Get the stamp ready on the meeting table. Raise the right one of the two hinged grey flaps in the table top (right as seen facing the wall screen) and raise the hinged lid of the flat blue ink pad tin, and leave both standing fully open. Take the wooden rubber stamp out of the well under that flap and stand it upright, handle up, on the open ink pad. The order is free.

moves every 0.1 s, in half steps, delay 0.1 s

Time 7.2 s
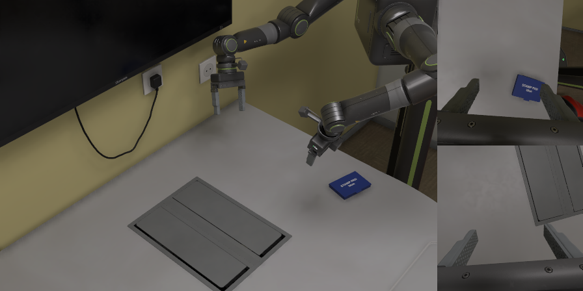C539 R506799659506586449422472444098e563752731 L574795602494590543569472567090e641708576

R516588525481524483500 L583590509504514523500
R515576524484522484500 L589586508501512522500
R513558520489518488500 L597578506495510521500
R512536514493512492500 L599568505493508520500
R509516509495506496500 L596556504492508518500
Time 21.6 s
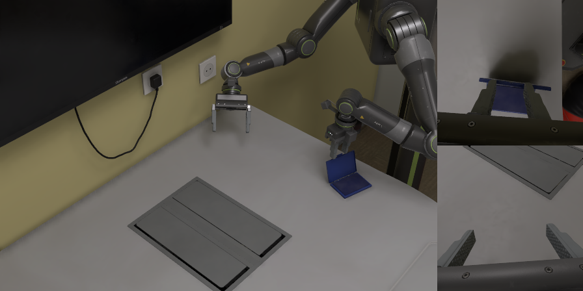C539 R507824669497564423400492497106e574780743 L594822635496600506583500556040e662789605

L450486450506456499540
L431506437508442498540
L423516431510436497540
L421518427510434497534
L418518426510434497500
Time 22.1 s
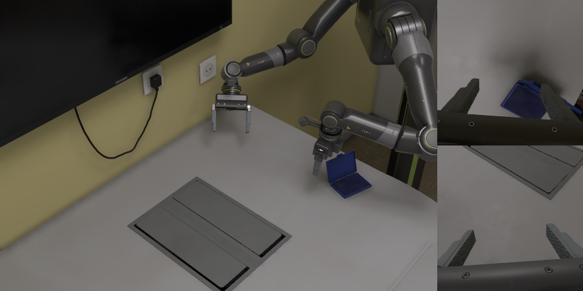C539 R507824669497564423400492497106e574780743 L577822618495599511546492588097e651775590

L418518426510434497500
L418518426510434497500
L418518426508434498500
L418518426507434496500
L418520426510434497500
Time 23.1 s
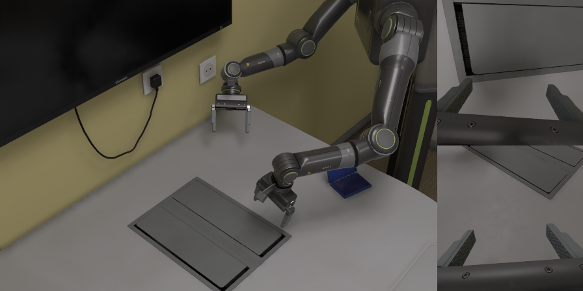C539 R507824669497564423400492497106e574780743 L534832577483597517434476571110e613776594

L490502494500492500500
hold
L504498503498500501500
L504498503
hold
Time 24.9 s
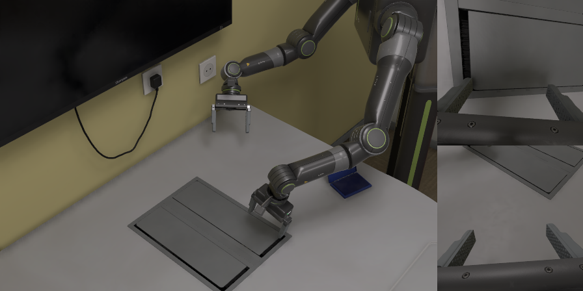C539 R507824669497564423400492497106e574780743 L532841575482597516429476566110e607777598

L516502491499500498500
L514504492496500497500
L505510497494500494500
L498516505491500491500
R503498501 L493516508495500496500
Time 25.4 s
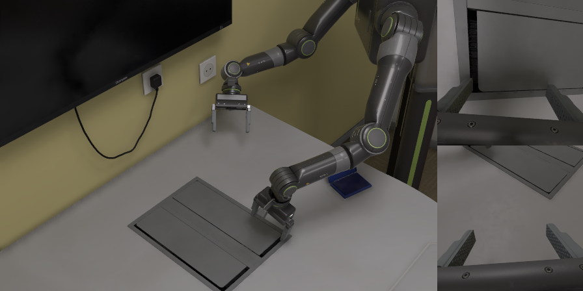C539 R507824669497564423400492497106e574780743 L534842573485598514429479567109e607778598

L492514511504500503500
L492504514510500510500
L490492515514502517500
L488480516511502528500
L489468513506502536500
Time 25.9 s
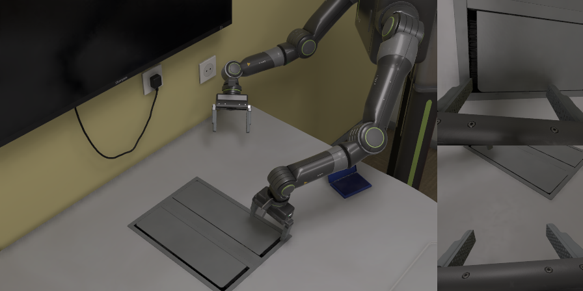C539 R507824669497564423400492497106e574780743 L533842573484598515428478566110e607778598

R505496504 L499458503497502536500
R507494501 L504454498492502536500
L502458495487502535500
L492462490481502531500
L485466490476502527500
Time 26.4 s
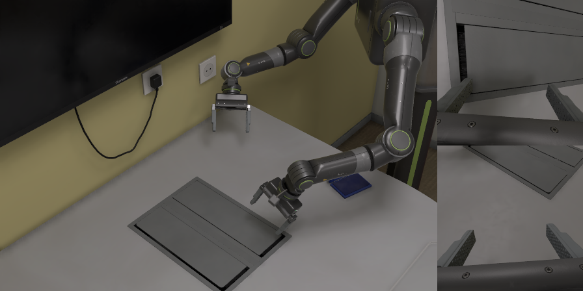C539 R507824669497564423400492497106e574780744 L531833574454588511440461570110e626776591

L483468489475500525500
L477472487476500522500
L473474485479500521500
L469478485485500515500
L466480484491500509500
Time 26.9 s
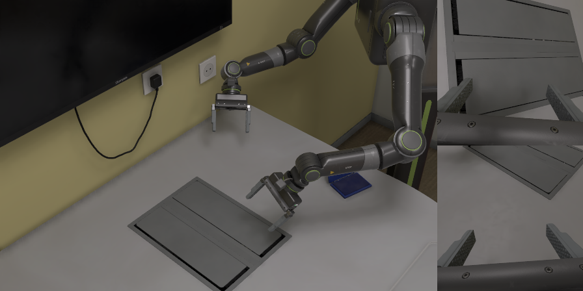C539 R507824669497564423400492497106e574780744 L525825570436576493449465579110e632776590

L468484483
R504498503 L472488481
L479492482
L484494484
L488496486
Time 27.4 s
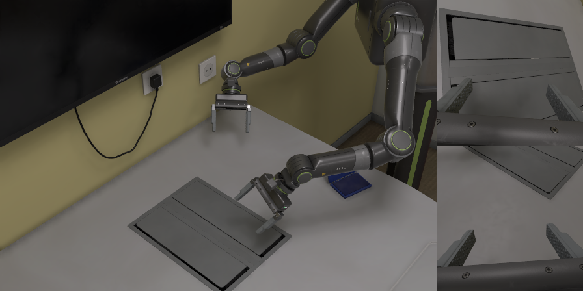C539 R507824669497564423400492497106e574780744 L516822564433573490451465580110e624776592

L493498492
L508498507
L520498523499500498500
L525506532500500488500
L523518533502498478460
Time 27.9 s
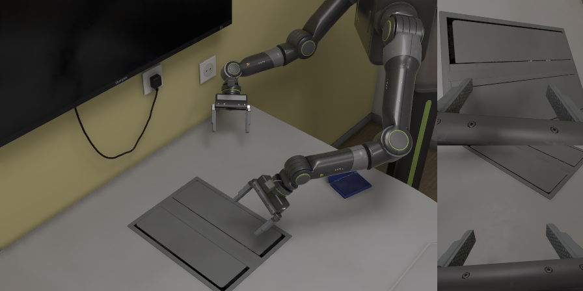C539 R507824669497564423400492497106e574780743 L516822564433574490451466580110e624776592

L512528530502496467460
L503536526504494457460
L499538523505494451500
L499536523504494450500
L501532522504494454460
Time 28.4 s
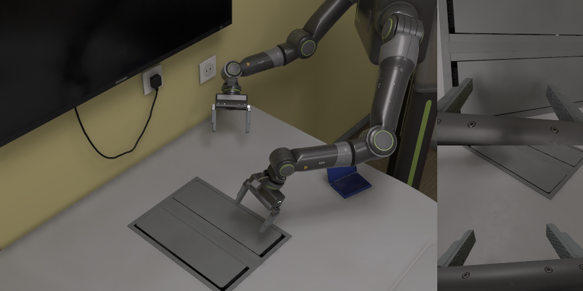C539 R507824669497564423400492497106e574780744 L519831572462592491439482577103e610779598

L503526521505496459468
L504516516502498471500
L503506510501498486500
hold
L503496501499500498500
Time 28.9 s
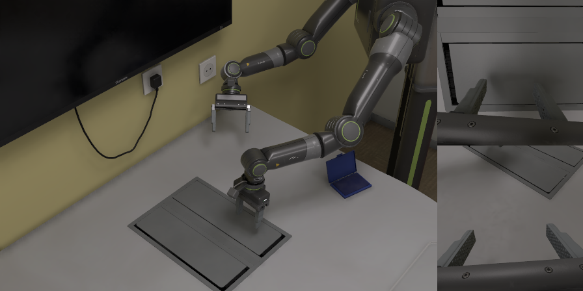C539 R507824669497564423400492497106e574780743 L518838576493600494433499574061e590776608

hold
hold
hold
hold
hold
L508496502502500504540
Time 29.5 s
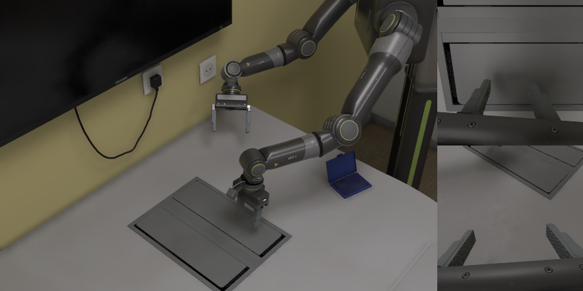C539 R507824669497564423400492497106e574780743 L518837576494600494433500574056e589775608

L515496503506498503540
L525496500509496504540
L530494500513496507540
L535494501518494508540
L535494501518494508529
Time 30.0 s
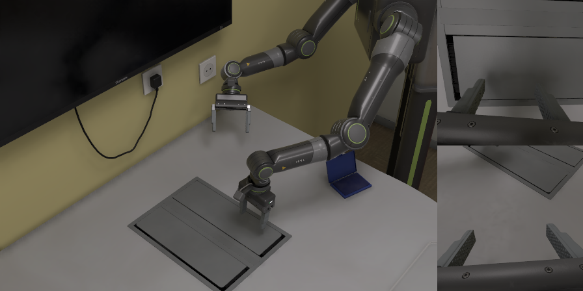C539 R507824669497564423400492497106e574780743 L522837576490600501432493573081e596777604

L535494501516494509500
L532494501516496507500
L525494500512496505500
L515498503508498502500
L508508502504500503500
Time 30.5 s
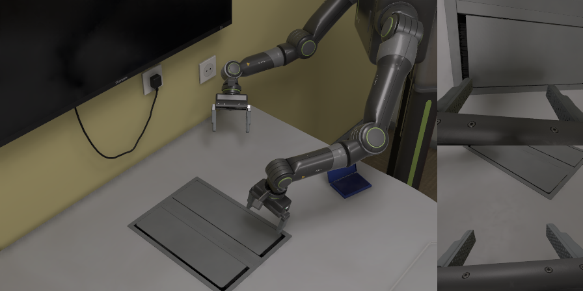C539 R507824669497564423400492497106e574780743 L531836575483597515429477567110e608777597

L505520502
L504524503
L504520500
L509512495
L514506492
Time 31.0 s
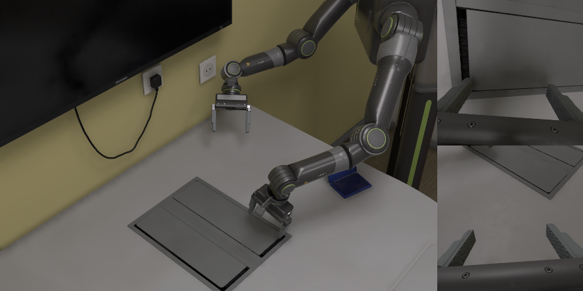C539 R507824669497564423400492497106e574780744 L532841575482597517429475566110e608778598

L515506490499500498500
L513508491498498496500
L509514495493498492500
L504518500491500491500
L504520503
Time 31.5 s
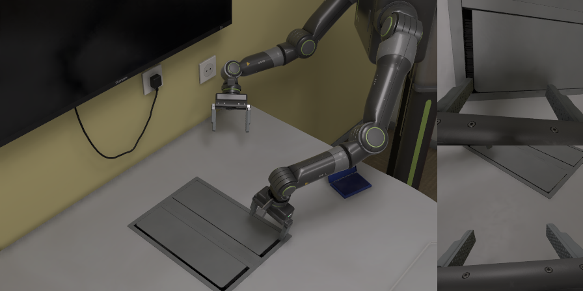C539 R507824670497564423400492497106e574780744 L533843574484598514429479567108e607778599

L502516504500500500500
R502498504 L500510504
hold
hold
R504496503
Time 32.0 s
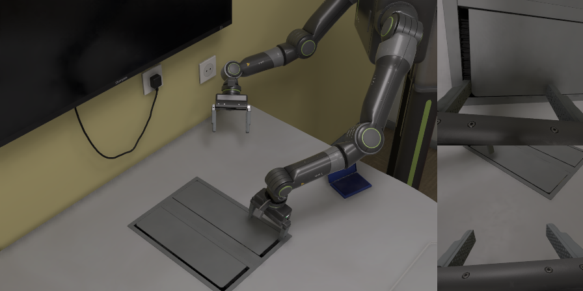C539 R507824669497564423400492497106e574780743 L532846575486598512428481567109e605779600

L504498503501500502500
L503488505506500506500
L499476507509500513500
L498466505507500521500
L497458504500502530500
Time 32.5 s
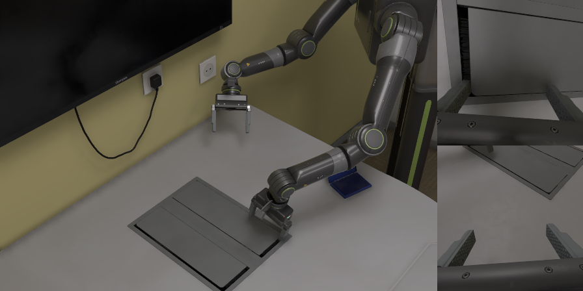C539 R507824668497564423400492497106e574780743 L532844575481597516429475566110e608779599

L496454502496504534500
R501498506 L494454501492504534500
L490456499484502534500
R502498504 L486460496479502532500
L481462494475502530500
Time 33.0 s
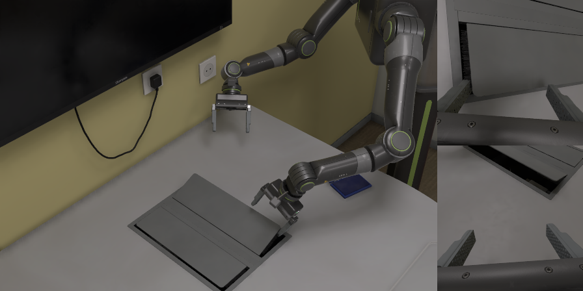C539 R507824669497564423400492497106e574780744 L532834574454588511440460570110e626777592

L476464490474500528500
R503498501 L472466490477502524500
L466470489479502521500
L465476485485500515500
R504498503 L465480483491500509500
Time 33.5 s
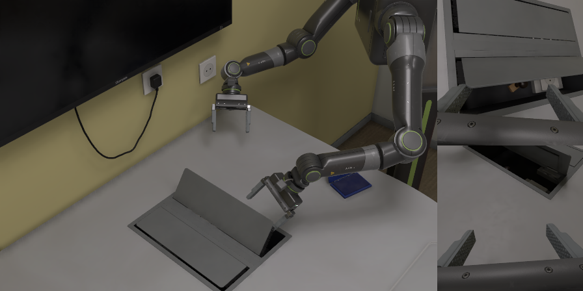C539 R507824669497564423400492497106e574780744 L525825570436576493449464578110e632777591

L467484482
L471488480496500502500
L476492481
L482494485
L489496488
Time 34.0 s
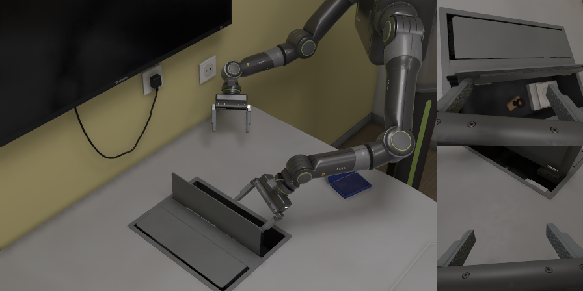C539 R507824669497564423400492497106e574780744 L516822565433573490450466580110e624777592

L495498491
L508498507
L519500522501500497500
L525508529501500490500
L523516533502498478460
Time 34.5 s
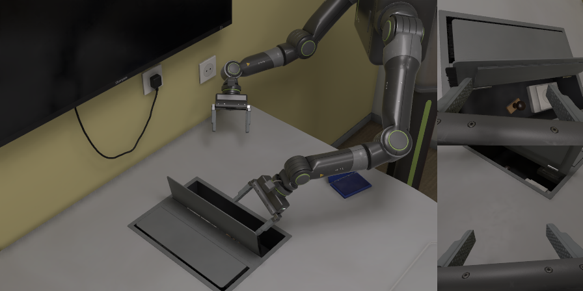C539 R507824669497564423400492497106e574780744 L516823564433574490450466580110e623777592

R503498501 L513528532504496466460
L501534527504494457460
L499538523505494451500
L501536522504496450460
L501532522504496454472
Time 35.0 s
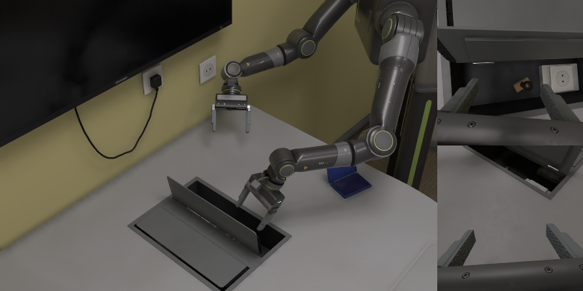C539 R507824669497564423400492497106e574780743 L519831572461592491439481577084e610780598

L503526521503496460500
L504516516502496471500
L503506510501498486500
L505500504499500494500
L504498503499500498500
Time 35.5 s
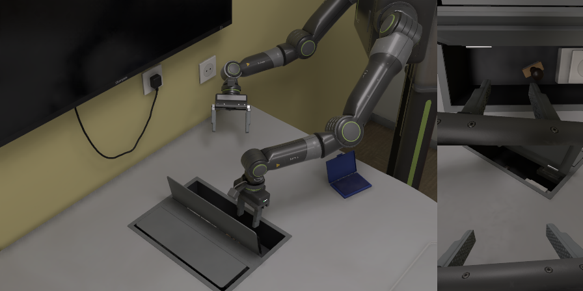C539 R507824669497564423400492497106e574780743 L518838576492600494433499574056e591776608

hold
hold
hold
hold
L498502513496500505500
L489510526492500511500
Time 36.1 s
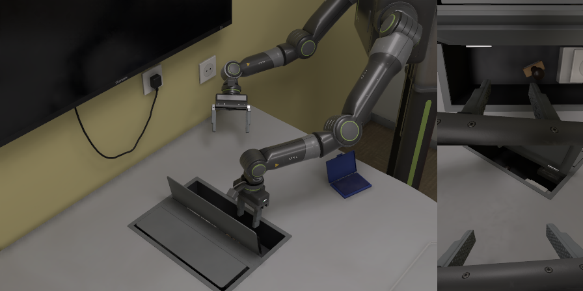C539 R507824669497564423400492497106e574780743 L518838576493600494433500574056e590776608

L476524543485500518500
L466536555480500522500
L464546552482500521500
L470552533486500517500
L478554510491500509500
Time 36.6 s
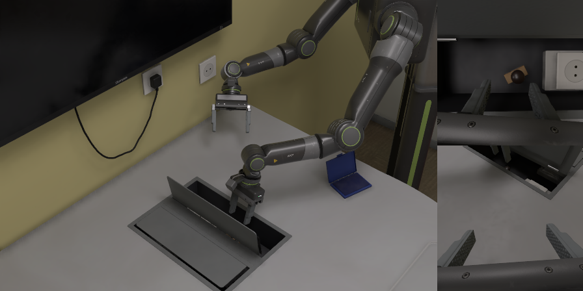C539 R507824669497564423400492497106e574780743 L511847587478596481433500574056e594787617

L484550495
L491540491
L495528496
L497514499
hold
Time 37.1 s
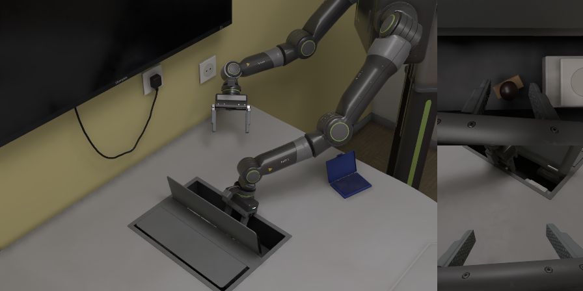C539 R507824669497564423400492497106e574780743 L506860586474594477433500574056e586785623

hold
L504496500500500500460
L504496500500500500460
L504494503500500500460
hold
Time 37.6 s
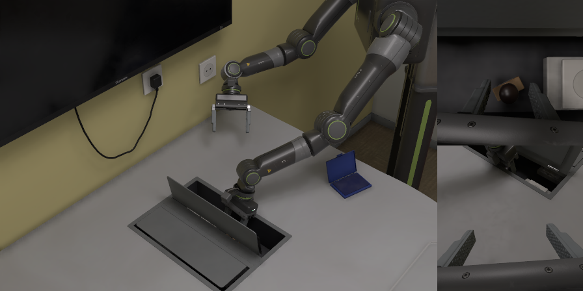C539 R507824669497564423400492497106e574780743 L506861586474594477433500575056e585784623

L504496503498500501460
L504496503498500501472
L504494503500500500500
L504482503
L504470503
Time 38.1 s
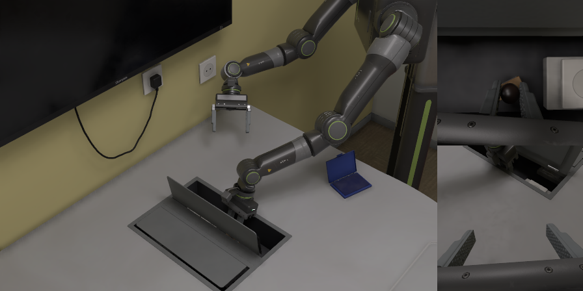C539 R507824669497564423400492497106e574780743 L506861586474594477433500574026e586785623

L504468503
L502472504
L504482503
hold
hold
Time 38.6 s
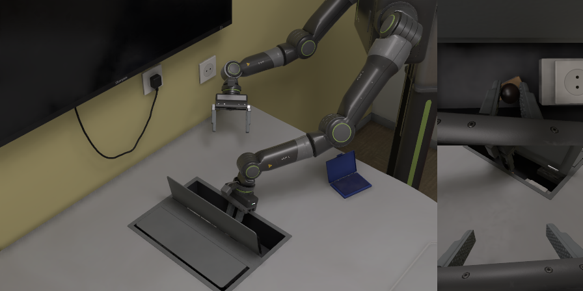C539 R507824669497564423400492497106e574780743 L506854586474594477433500574026e588786621

hold
R504492503 L502492504
R504480503e493476499 L502480504e490478503
R504464503e493458499 L503464501e490460503
R505450502e493450499 L503448501e494452501
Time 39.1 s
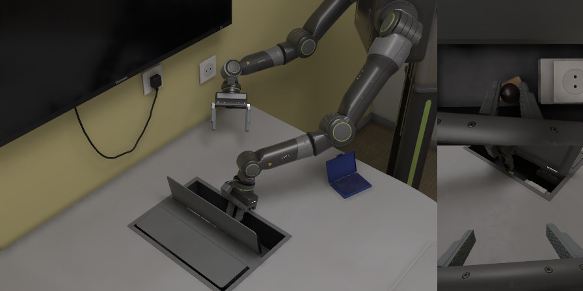C539 R506822669497564423400492497106e574779743 L506852586474594477433500574026e589785621

R506446503e493452499 L504446503e496454500
R505450504e493452499 L504450503e494454501
R504456503e491450500 L504456503e490454503
R504462503e491450500 L503462501e489452504
R504474503e489452501 L501474502e486456508
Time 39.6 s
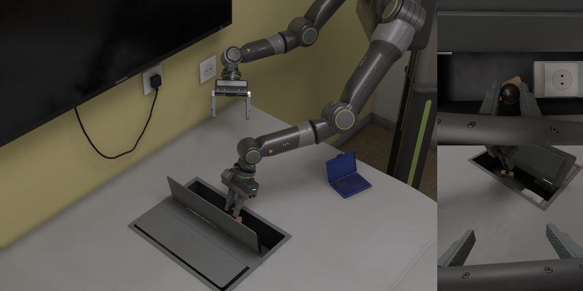C539 R507809669497564423400492497106e575768743 L506839586474594477433500574026e589773620

L502488504
hold
hold
hold
hold
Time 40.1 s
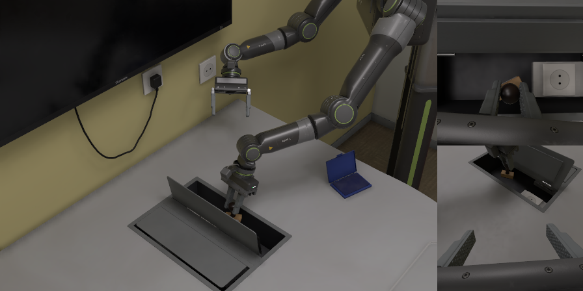C539 R507807669497564423400492497106e574763743 L506837586474594477433500574026e588768621

L507482496
L515470490500502500500
L534458488500510500500
L557452491500520500500
L582456500501528502500
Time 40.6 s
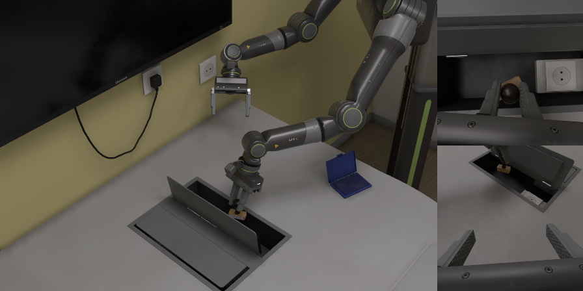C539 R507807669497564423400492497106e574763743 L511831584473594478437500578026e594770617

L601462513501534502500
L609472524500538500500
L609478532501540497500
L607484537502540499500
L607490537502538499500
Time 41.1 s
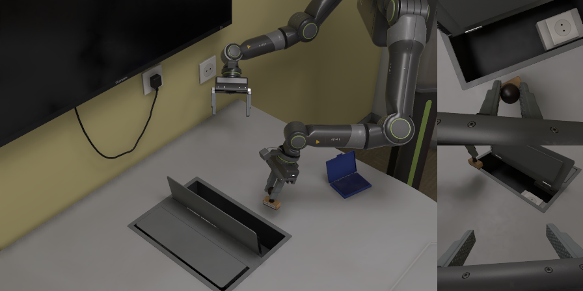C539 R507807669497564423400492497106e574763743 L538822589467594488467500594026e626772603

L608492539500538500500
L607494541500538500500
L608496543502538499500
L606498544502538499500
L606498547500538500500
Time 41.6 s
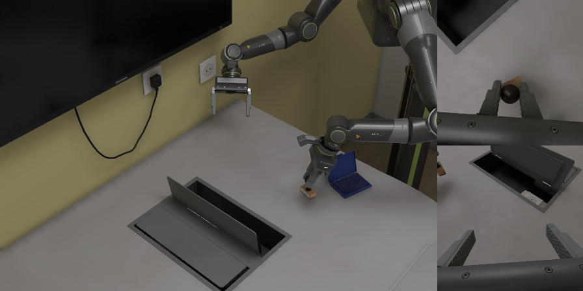C539 R507807669497564423400492497106e574763744 L567821600466594501503500600026e656761594

L607500549500536500500
L606504551500536500500
L600504552500536500500
L590506551502532499500
L574508548502526499500
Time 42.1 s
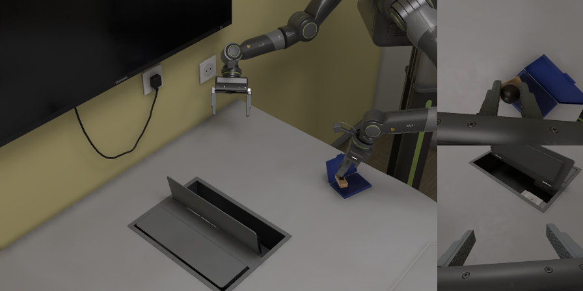C539 R507807669497564423400492497106e574763744 L595822614468594512537501593026e679747593

L547506540500516500500
L524504528500508500500
L510502515
hold
hold
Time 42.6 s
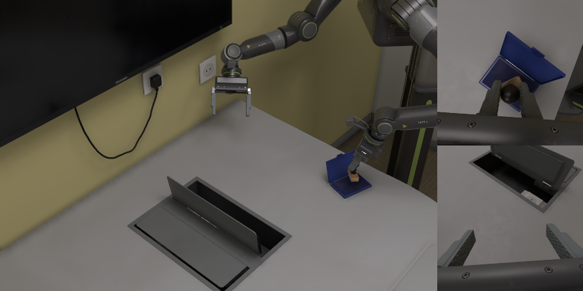C539 R507807669497564423400492497106e574762744 L604824622470594516547500588026e688746598

hold
hold
hold
L501500502
hold
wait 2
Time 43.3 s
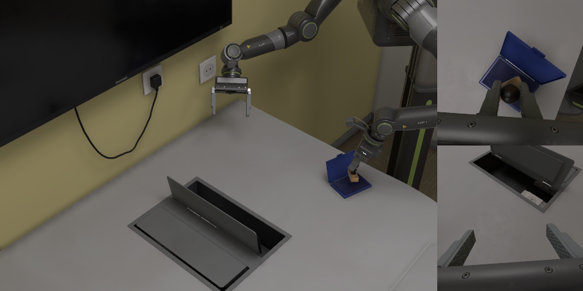C539 R507807669497564423400492497106e574762744 L604824622470594516547500588026e688747599

L504506503
L502514504
L502522504
L502530504
L499526503
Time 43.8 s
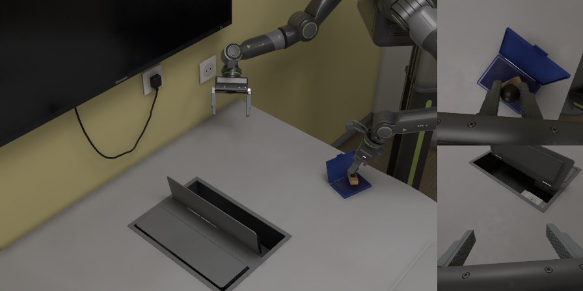C539 R507807669497564423400492497106e574762744 L604828622470594516547500588026e689750602

L499516503500500500524
L501508502
hold
hold
hold
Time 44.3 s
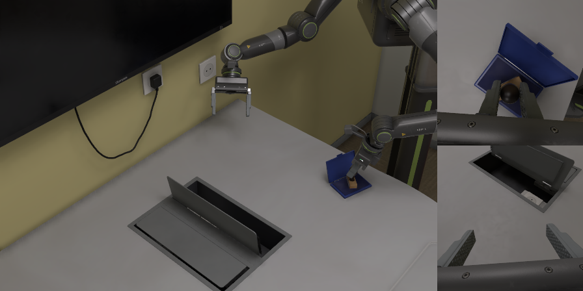C539 R507807669497564423400492497106e574762744 L604832622470594517547499588034e689755606

hold
hold
hold
L507484501
L511468496
L520444491
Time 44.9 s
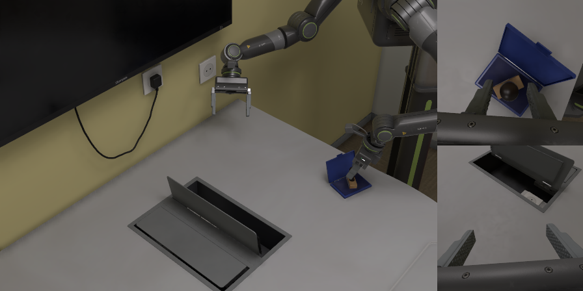C539 R507807669497564423400492497106e574762744 L605830622470594516547500589050e689754605

L525424488498500501500
L525420488
L522430490
L514452497
L507474501
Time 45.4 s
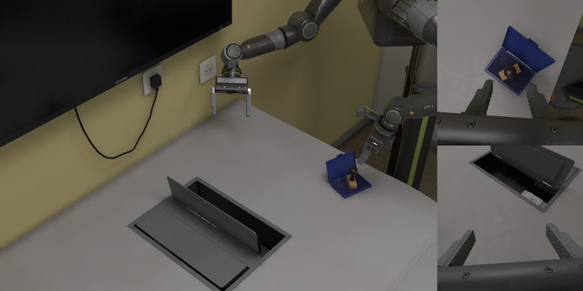C539 R507807669497564423400492497106e574762744 L611812618470594516547500588050e682720585

hold
hold
hold
hold
hold
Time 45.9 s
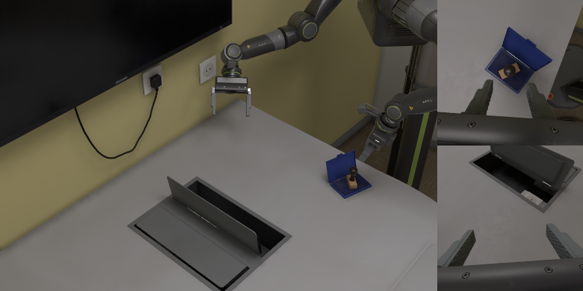C539 R507807669497564423400492497106e574763744 L611810618469594516546500589050e677712582

hold
hold
hold
hold
hold
